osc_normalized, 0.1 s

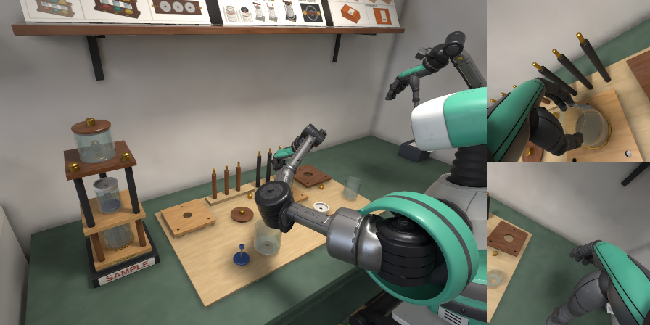R 438 -340 414, 0 0 -100, 98 -18 0, 96, tips 15 -12 123, 21 106 124, 4 106 125, -13 107 122, -28 104 102. L 625 11 127, 1 -1 -100, -97 -23 -1, 44, tips 15 -17 124, 23 -75 126, 6 -76 125, -10 -43 56, -22 -42 51. Base. Camera -79 665 660, 74 -48 -46, -54 -84 2

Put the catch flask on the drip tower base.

[0.000, 0.000, 0.000, 0.000, 0.000, 0.000, -1.00, 0.000, 0.000, 0.000, 0.000, 0.000, 0.000, 0.000, 0.000, 0.000, 0.000, 0.000, 0.000, 0.000, 0.000, 0.000, -0.003, -0.002, -0.011, 0.000, 0.000, 0.000, 0.40, 0.000, 0.000, 0.000, 0.000, 0.000, 0.000, 0.000, 0.000, 0.000, 0.000, 0.000, 0.000, 0.000, 0.000, 0.000, 0.000, 0.000, 0.000]
